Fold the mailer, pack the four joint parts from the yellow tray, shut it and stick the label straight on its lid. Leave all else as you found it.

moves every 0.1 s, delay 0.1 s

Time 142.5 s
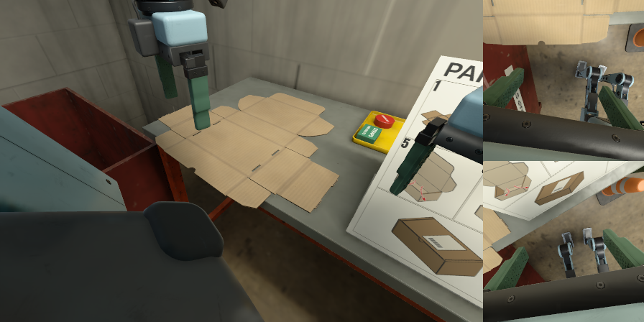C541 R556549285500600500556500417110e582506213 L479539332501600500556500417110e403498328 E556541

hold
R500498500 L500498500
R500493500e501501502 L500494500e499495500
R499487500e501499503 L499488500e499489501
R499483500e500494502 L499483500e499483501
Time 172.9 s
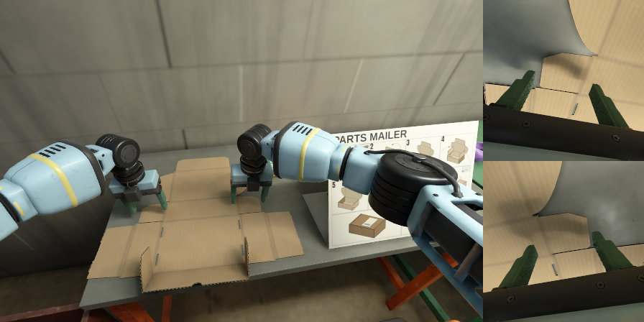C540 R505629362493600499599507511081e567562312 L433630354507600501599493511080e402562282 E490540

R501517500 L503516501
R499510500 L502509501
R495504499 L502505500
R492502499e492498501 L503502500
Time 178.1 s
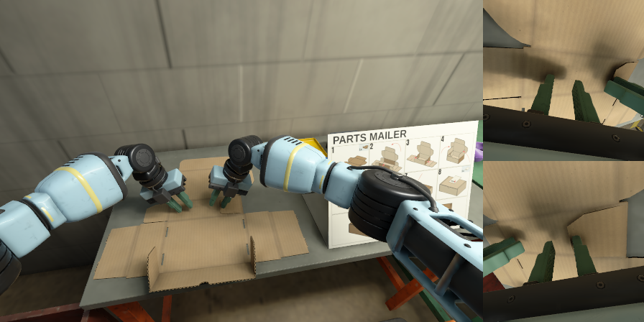C540 R481631359460591496591540510028e560570310 L458633357540591504591459510028e409569284 E490540

hold
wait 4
L499501501
hold
L500501501
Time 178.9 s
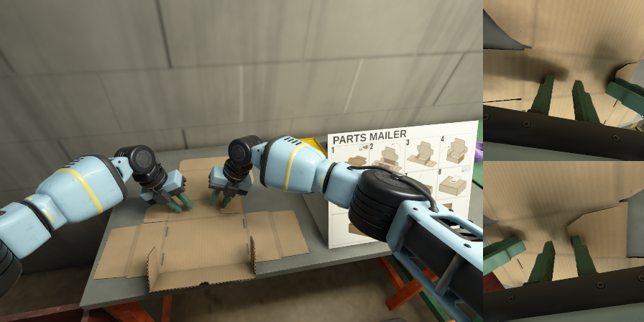C540 R481631359460591496591540510028e560570310 L458633357540591505591460510028e409570284 E490540

hold
L500499501500500501506
L497493501499499505500
L492486500499499510525
L482482498498500515500
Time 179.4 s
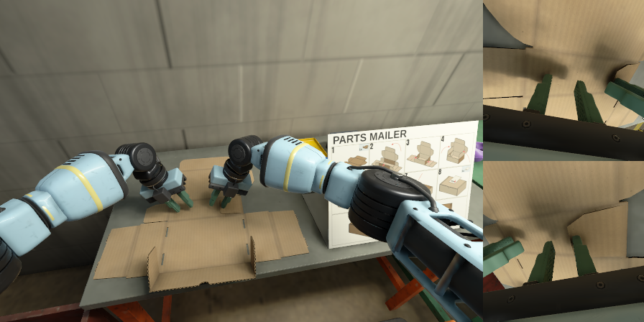C540 R481631359460591496591540510028e560570310 L457631358536593504593464511041e410569284 E490540

L471483497497500519525
L463493496497500518500
L460505496498500514513
L467513497499500507500e490499496
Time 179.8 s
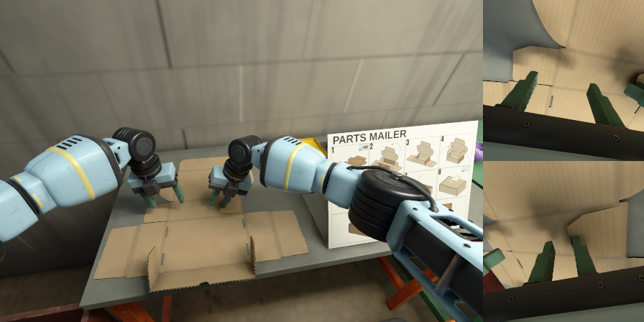C540 R481631359460591496591541510028e560570310 L444626356511599501599489512079e408561285 E490540

L478513498500500503500
L489508499
hold
L500501501
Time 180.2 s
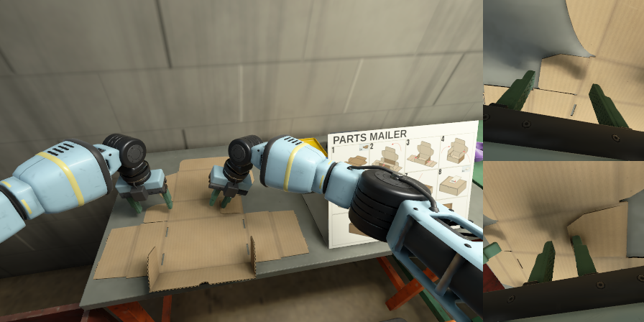C540 R481631359460591496591540510028e560570310 L436629355507600501599493512080e404561284 E490540

hold
R500506500 L500502501
R502502500 L500506500
R505499501500499500500 L499511499
R509501501 L499512499
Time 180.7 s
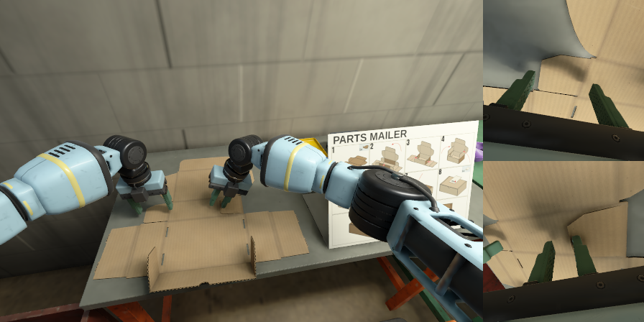C540 R481630359460591496591540511028e561570310 L437631355507600501599493512080e405562284 E490540

R511505501 L500511500
R507506500 L502508501
R504507501 L503506500
R502507501 L505504501
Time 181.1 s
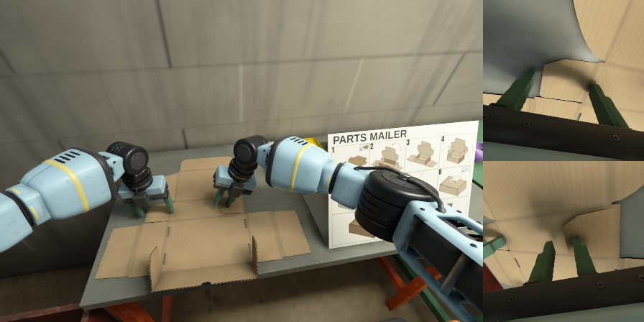C540 R484631360459591496591541511027e563570310 L437635355507600501599493512080e406564284 E490540

L508503501
L509502501
L506501501
L503497501
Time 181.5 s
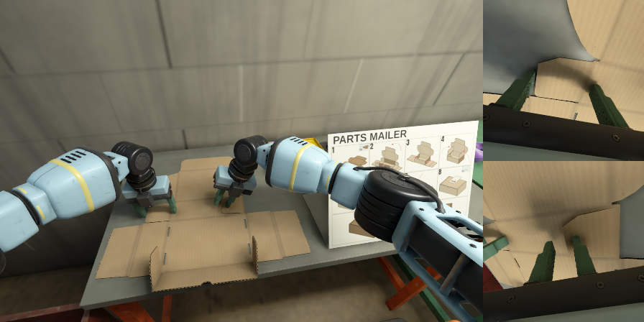C540 R484631360459591495591541511027e563571310 L439635355506600501599494512081e407564284 E490540

L502492501
L503487501
L504485501
L506484501
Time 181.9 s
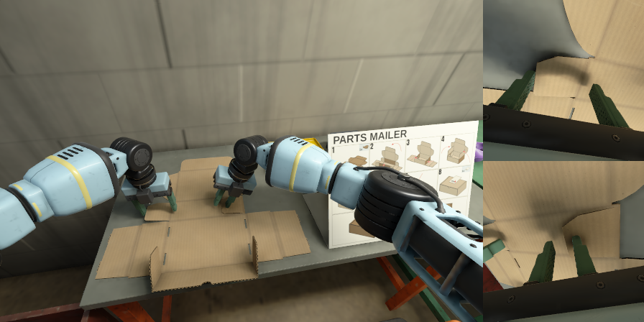C540 R484631360459591495591541511027e563571310 L439631355506600501599494512081e407563284 E490540

L508484502499500499492
L510485502
R501507500 L513486502500500499487
L514489502e505491504
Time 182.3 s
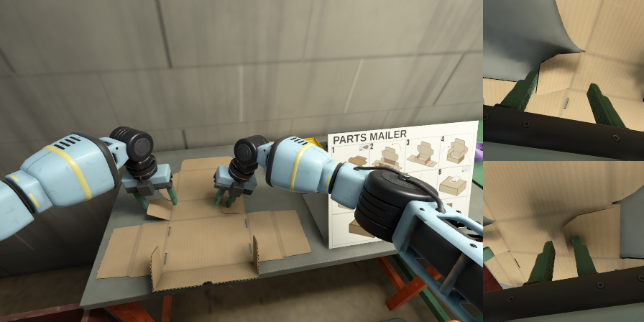C540 R485631360460591496591540511028e563571310 L442624355506600501599494512068e407560285 E490540

L518493502500500499489
L518494503500500497500
L519496503501500494490
L519500504501500491500
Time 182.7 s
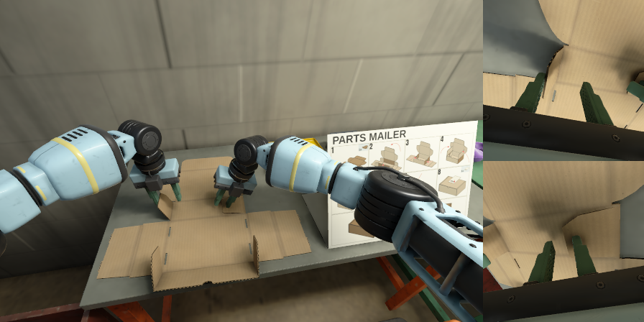C540 R485631360460591496591540511027e563571310 L449621356509600501599491512045e410558287 E490540

L519504504501500490490
L517509503502500489500
L514514503502500487496
L511518502501500487500
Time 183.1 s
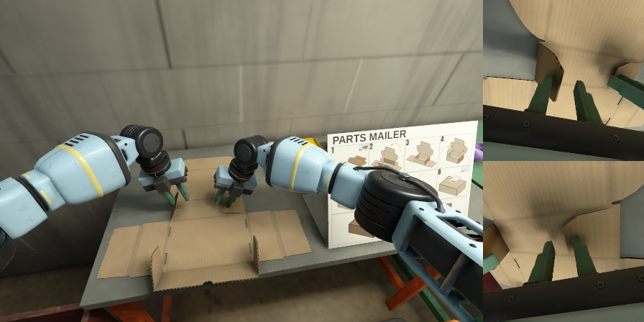C540 R485631360460591496591540511028e563571310 L457623357524597503596476512029e410561286 E490540

L510520502501500488500
L507520502501500491500
L504517502501500494500
L502511501
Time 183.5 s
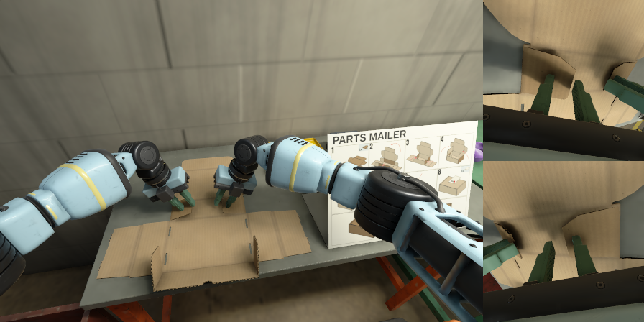C540 R485631360460592496591540511028e563571310 L460631358539592504591461511028e411569285 E490540

hold
hold
R496507499 L496504500
R491507498 L491504499
R482507497 L483504498
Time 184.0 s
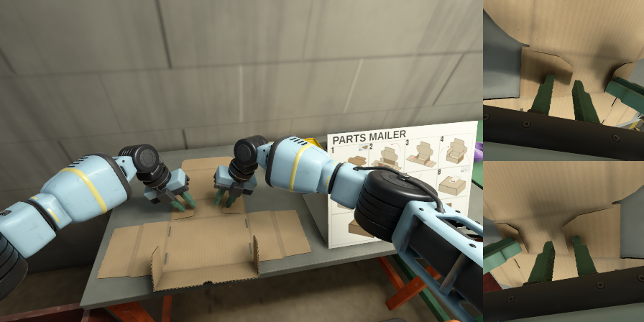C540 R484631360460592496591540511028e562571311 L460632358540591505591459511027e411570284 E490540

R475507496 L476505497
R471507496 L472505497e484498494
R472507496 L473504497
R477507496 L478504498
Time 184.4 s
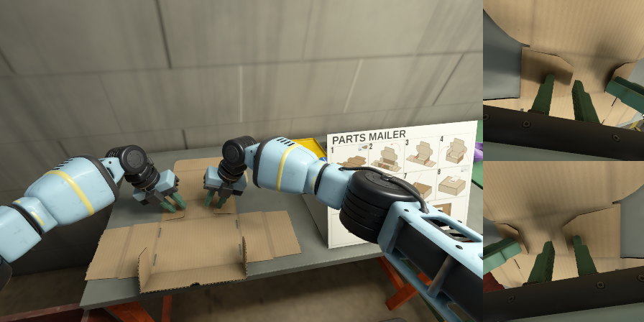C540 R476631359460592496591540511028e555570310 L452632357541591505591459511028e405570282 E490540

R483507497 L484504498
R490507498 L490504499
hold
hold
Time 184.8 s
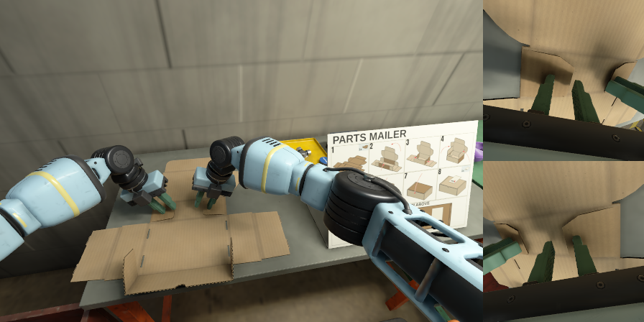C540 R470631358460592496591540511028e548570309 L446632356541591505591459511027e402569280 E490540

R505498500499499496506e498492502 L494494500497500507507
R515489501498499489508e497482504 L488485499495500514500
R531480503497499479500 L477480497491501521500
R542477501494498473494 L469485493487502525492
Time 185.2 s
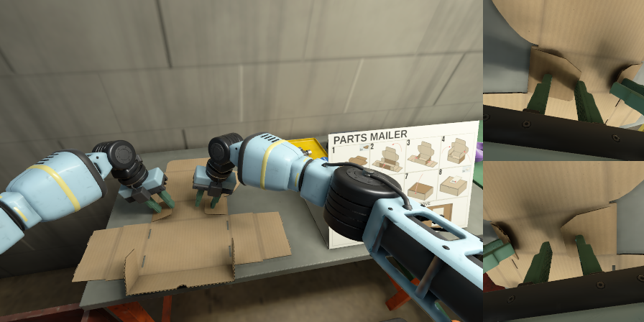C540 R473629358468594494594533511036e548566310 L444629356532595502594468512035e403565281 E490540

R538485497492498477500 L473496494487502521500
R526496494492499483500 L481507494489501513472
R513501495495499491500 L491508496494500506500
L497503498498500502500
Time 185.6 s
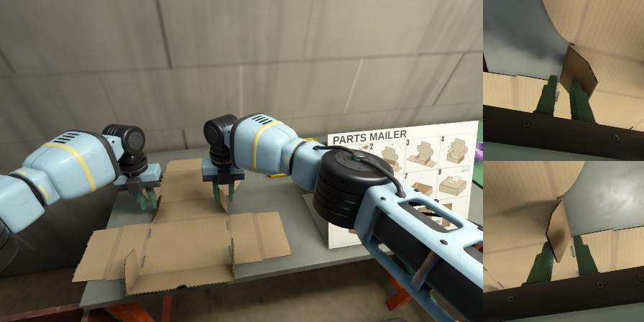C540 R488623357499599484599503512030e540559309 L433627353504599485599498512013e413560287 E490540

R501499499500500499500
hold
hold
L500501500501500500500
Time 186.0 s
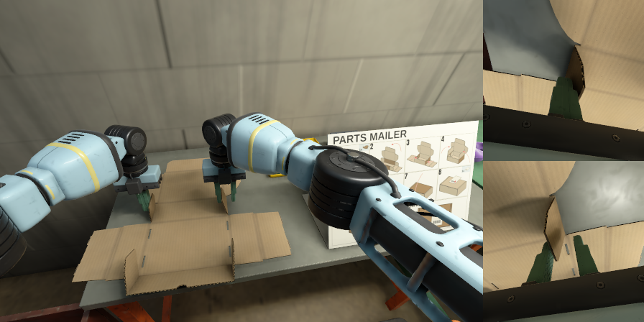C540 R489623357502599483599500512030e539559309 L432627353502599483599500512000e414560288 E490540

R500501499499500500500 L500500499506500501500
R500501498 L500499496511500502500
R500500496498500500496 L500498494514500502500
R501500495 L501498493518500502500e460495480
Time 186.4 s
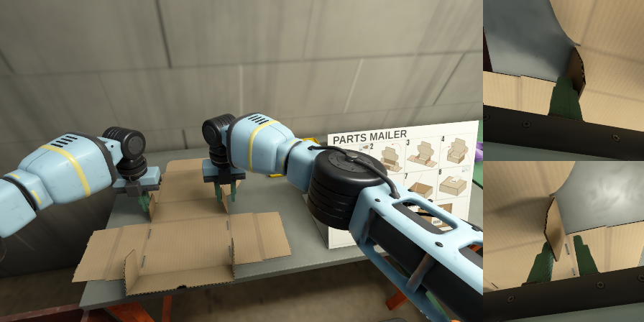C540 R489623356502598482599500512030e539559309 L432627352500600491599501512000e406560285 E490540

R501501495498500500496 L501498493521500502500
R501501495497500499500 L501498491523500502500
R500500494497500499500 L502499490525500503500
R500500494498500500500 L502499490525500503500
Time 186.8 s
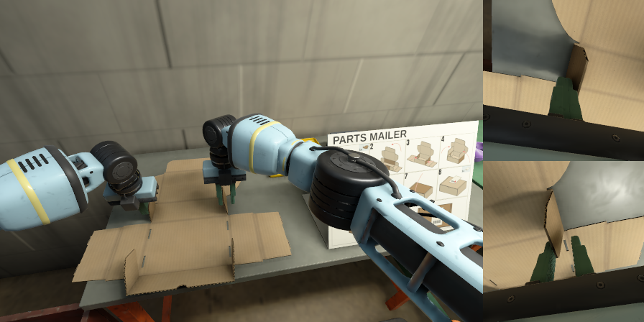C540 R489623354503598479599500512024e539559309 L432626349496598522599501513000e390558275 E490540

R501500495498500500476 L503500491523501502500
R501501497 L502500494516501501500
R500501498499500500500
hold
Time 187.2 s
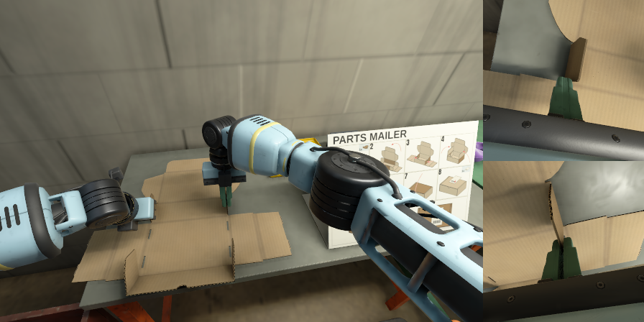C540 R489623353503597477599500512003e540560309 L433626346494586551599500512000e381561266 E490540

L500501501500500500500
hold
L500500500500500500526
hold
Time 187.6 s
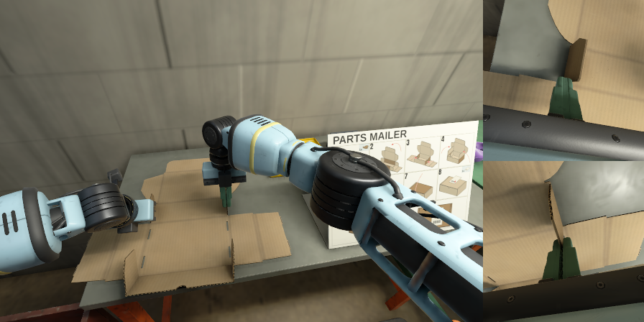C540 R489623352503597476599500512002e540560309 L433626346494585553599500512000e380562266 E490540

hold
hold
hold
L500494497499500500500
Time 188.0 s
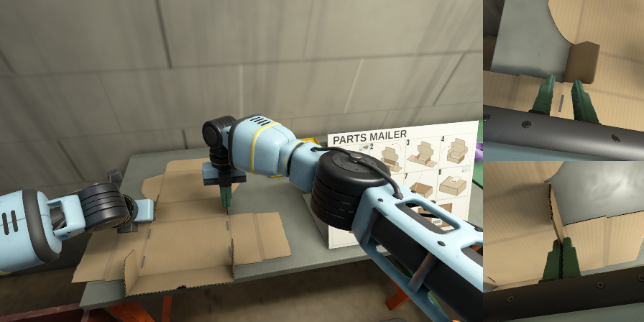C540 R489623352503597477599500512002e540560309 L433625346494585553599500512026e380562266 E490540

L501485493496500500509e497488500
R500501499503500500500 L501475488493501500500e495481500
R500502497509500501500 L501468484491503500500e494478499
R501502495513500502500e539498509 L502467480490506501510
